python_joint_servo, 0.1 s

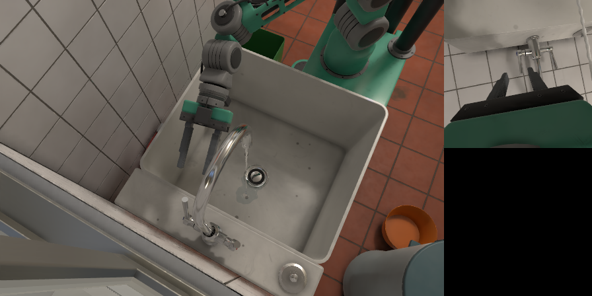R joints 39 8 15 93 -45 5 -21, 677 -196 992, 91 17 -38, -19 98 -2, 50. Torso joints 339. Camera 830 17 1720, -28 -23 -93, -48 88 -7
arm.servo_j([0.687, 0.142, 0.263, 1.618, -0.792, 0.083, -0.366])
arm.gripper.move(0.050)
torso.move(0.339)

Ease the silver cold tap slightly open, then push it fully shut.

arm.servo_j([0.679, 0.244, 0.268, 1.538, -0.867, 0.036, -0.349])
